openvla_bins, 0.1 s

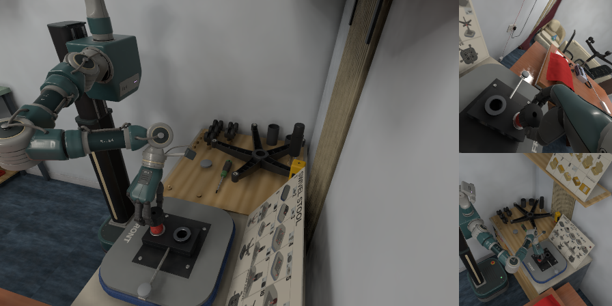R -214 171 709, -2 82 57, -30 54 -79, 44, tips 14 17 124, 23 77 125, 6 76 125, -10 43 56, -22 42 51. Base. Camera 1429, 2 -82 -57

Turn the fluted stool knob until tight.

128 128 128 128 126 126 79 128 121 132 129 132 129 128 132 130 128 128 128 128 128 128 128 128 128
